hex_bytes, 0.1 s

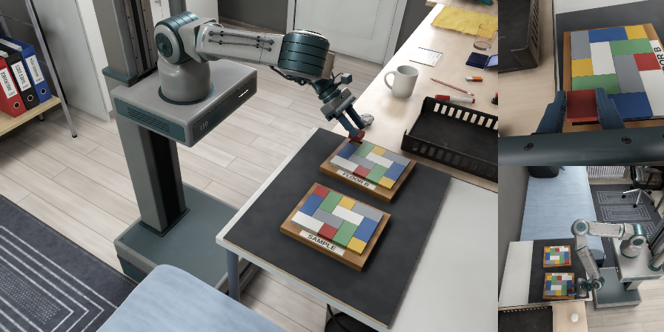R 327 768 1021, 62 62 -47, -61 0 -79, 36. Base. Camera 852, 0 67 74, 100 0 0

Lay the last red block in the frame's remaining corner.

7EF8078177FD8277FAB28800800800
